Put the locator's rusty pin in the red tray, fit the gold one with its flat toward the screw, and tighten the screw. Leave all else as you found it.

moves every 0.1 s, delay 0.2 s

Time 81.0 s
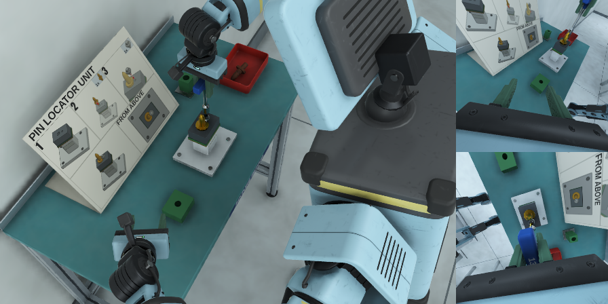C557 R479734441500600500414500550020e539668487 L448750359495557582600500506060e493710251

R499507498499495500500
R499507499
R500506500500499500500 L500500500
R500506500
R500505500
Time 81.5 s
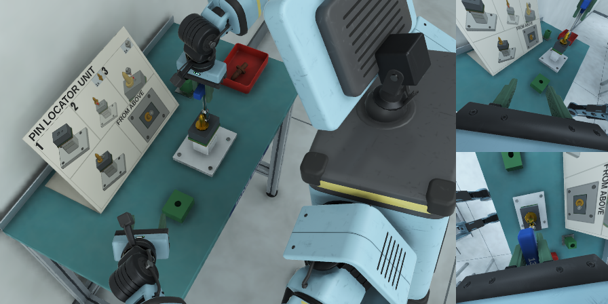C557 R478738440500600500409500542020e538671487 L448750359496557582600500506060e493710251

hold
hold
R500502500500516500500
R500502500500533500500
R500502500500544500500e500492496
R500502500500549500500
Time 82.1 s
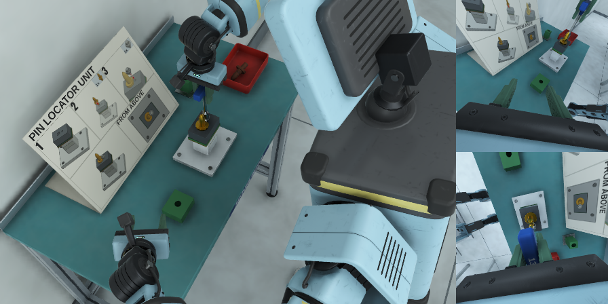C557 R478738440500600500413500550020e538671486 L448750359496557582600500506060e493710251

R501502500500552500500
R501502500500552500500e500489494
R501501499500552500500
R501501499500552499500
R501501499500553499500
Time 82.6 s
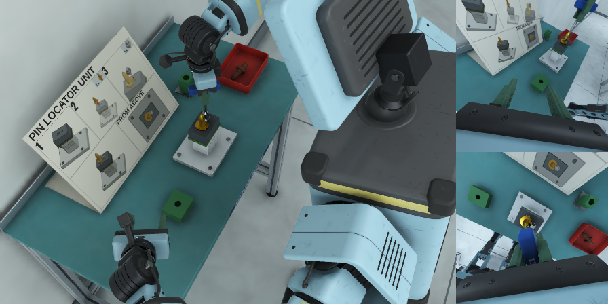C557 R478738440499600500484500599020e538666484 L448750359496557582600500506060e493710251

R501501499500552499500
R501501499500547500500e500488492
R501501499500539500540
R501501499500520499540
R501501499500501499540
